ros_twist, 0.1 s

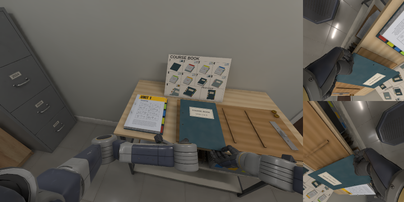R 450 -236 86, 90 33 -27, -25 -9 -96, 0, tips 22 69 103, 21 76 126, 5 75 127, -12 79 122, -28 80 109. L 450 -95 86, 91 -33 -26, 25 -9 96, 0, tips 22 -69 102, 21 -76 127, 3 -76 127, -13 -79 122, -28 -80 109. Base. Camera 116 14 596, 73 14 -66, 19 -98 0

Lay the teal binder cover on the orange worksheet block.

right_twist: {linear: {x: 0.010, y: 0.051, z: 0.001}, angular: {x: 0.00, y: 0.00, z: 0.00}}
right_gripper: {position: 0.000}
right_thumb: {thumb_x: 0.000, thumb_y: 0.000, thumb_z: 0.000}
right_index: {index_x: 0.000, index_y: 0.000, index_z: 0.000}
right_middle: {middle_x: 0.000, middle_y: 0.000, middle_z: 0.000}
right_ring: {ring_x: 0.000, ring_y: 0.000, ring_z: 0.000}
right_little: {little_x: 0.000, little_y: 0.000, little_z: 0.000}
left_twist: {linear: {x: 0.011, y: 0.046, z: 0.001}, angular: {x: -0.02, y: 0.02, z: -0.02}}
left_gripper: {position: 0.000}
left_thumb: {thumb_x: 0.000, thumb_y: 0.000, thumb_z: 0.000}
left_index: {index_x: 0.000, index_y: 0.000, index_z: 0.000}
left_middle: {middle_x: 0.000, middle_y: 0.000, middle_z: 0.000}
left_ring: {ring_x: 0.000, ring_y: 0.000, ring_z: 0.000}
left_little: {little_x: 0.000, little_y: 0.000, little_z: 0.000}
cmd_vel: {linear: {x: 0.000, y: 0.000}, angular: {z: 0.00}}
